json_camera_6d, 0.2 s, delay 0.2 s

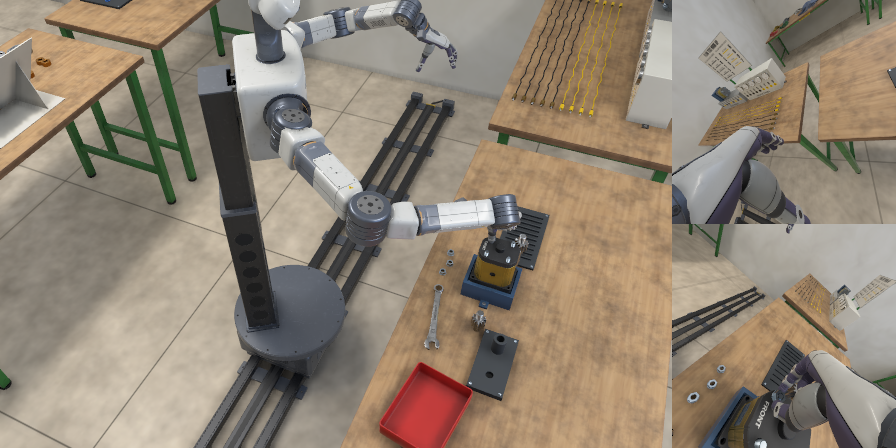R 421 31 1590, 3 69 72, 38 -68 63, 4, tips 16 34 124, 16 61 125, 7 45 63, -10 42 56, -22 41 51. L 329 -519 1953, 3 69 73, -99 14 -9, 96, tips 15 12 123, 21 -106 124, 4 -106 125, -13 -107 122, -28 -104 102. Base. Camera 1372, -3 -69 -73
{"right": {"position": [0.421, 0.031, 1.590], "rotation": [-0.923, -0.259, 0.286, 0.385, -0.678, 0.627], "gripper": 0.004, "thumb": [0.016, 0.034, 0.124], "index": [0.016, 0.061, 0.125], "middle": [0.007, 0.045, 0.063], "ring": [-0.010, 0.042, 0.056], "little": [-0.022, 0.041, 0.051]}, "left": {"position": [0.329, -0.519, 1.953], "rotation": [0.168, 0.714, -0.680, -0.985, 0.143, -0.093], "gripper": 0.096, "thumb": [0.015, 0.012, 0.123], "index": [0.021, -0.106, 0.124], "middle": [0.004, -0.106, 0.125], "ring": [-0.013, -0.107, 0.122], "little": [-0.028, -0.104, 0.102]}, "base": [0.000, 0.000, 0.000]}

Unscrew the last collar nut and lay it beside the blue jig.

{"right": {"position": [0.420, 0.030, 1.590], "rotation": [-0.994, -0.059, 0.092, 0.106, -0.728, 0.678], "gripper": 0.000, "thumb": [0.016, 0.046, 0.120], "index": [0.018, 0.048, 0.120], "middle": [0.007, 0.045, 0.063], "ring": [-0.010, 0.042, 0.057], "little": [-0.021, 0.041, 0.051]}, "left": {"position": [0.330, -0.519, 1.953], "rotation": [0.168, 0.713, -0.680, -0.985, 0.143, -0.093], "gripper": 0.096, "thumb": [0.015, 0.012, 0.123], "index": [0.021, -0.106, 0.124], "middle": [0.004, -0.106, 0.125], "ring": [-0.013, -0.107, 0.122], "little": [-0.028, -0.104, 0.102]}, "base": [0.000, 0.000, 0.000]}
